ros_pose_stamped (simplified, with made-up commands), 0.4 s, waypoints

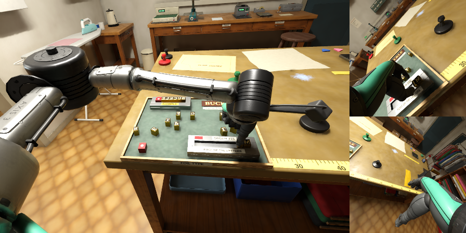R 415 -419 343, 0 0 -100, 100 0 0, 96, tips 15 -12 123, 21 106 124, 4 106 125, -13 107 122, -28 104 102. L 503 38 64, 2 2 -100, -99 -15 -3, 15, tips 15 -26 124, 15 -69 125, 6 -44 72, -10 -41 63, -22 -40 56. Base. Head 26 31. Camera 150 39 399, 68 38 -63, 43 -90 -7
right_pose: {position: {x: 0.4153, y: -0.4192, z: 0.3426}, orientation: {x: -0.707, y: -0.707, z: 0.000, w: 0.000}}
right_gripper: {position: 0.0960}
right_thumb: {thumb_x: 0.0149, thumb_y: -0.0120, thumb_z: 0.1231}
right_index: {index_x: 0.0211, index_y: 0.1056, index_z: 0.1242}
right_middle: {middle_x: 0.0040, middle_y: 0.1063, middle_z: 0.1253}
right_ring: {ring_x: -0.0125, ring_y: 0.1067, ring_z: 0.1216}
right_little: {little_x: -0.0281, little_y: 0.1044, little_z: 0.1022}
left_pose: {position: {x: 0.5027, y: 0.0382, z: 0.0644}, orientation: {x: -0.758, y: 0.652, z: -0.002, w: 0.016}}
left_gripper: {position: 0.0154}
left_thumb: {thumb_x: 0.0153, thumb_y: -0.0257, thumb_z: 0.1239}
left_index: {index_x: 0.0154, index_y: -0.0686, index_z: 0.1250}
left_middle: {middle_x: 0.0064, middle_y: -0.0436, middle_z: 0.0721}
left_ring: {ring_x: -0.0098, ring_y: -0.0411, ring_z: 0.0631}
left_little: {little_x: -0.0221, little_y: -0.0397, little_z: 0.0560}
base: {forward: 0.0000, left: 0.0000, turn_left: 0.000}
head: {pan: 0.452, tilt: 0.536}

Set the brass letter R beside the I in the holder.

right_pose: {position: {x: 0.4150, y: -0.4185, z: 0.3428}, orientation: {x: -0.707, y: -0.707, z: 0.000, w: 0.000}}
left_pose: {position: {x: 0.4913, y: 0.1043, z: 0.0672}, orientation: {x: -0.552, y: 0.834, z: -0.004, w: 0.010}}
left_gripper: {position: 0.0156}
left_thumb: {thumb_x: 0.0154, thumb_y: -0.0261, thumb_z: 0.1240}
left_index: {index_x: 0.0153, index_y: -0.0682, index_z: 0.1250}
left_middle: {middle_x: 0.0065, middle_y: -0.0434, middle_z: 0.0746}
left_ring: {ring_x: -0.0098, ring_y: -0.0411, ring_z: 0.0651}
left_little: {little_x: -0.0209, little_y: -0.0395, little_z: 0.0595}
base: {forward: -0.0001, left: 0.0000, turn_left: 0.000}
